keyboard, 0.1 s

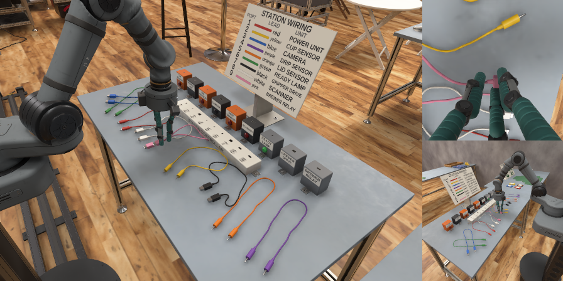R -162 629 806, -5 100 -2, -22 -4 -97, 22. Base. Camera 694, 0 62 78, 100 0 0

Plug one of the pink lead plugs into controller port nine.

> d23 r10 w6 i3 e1 l4 x22
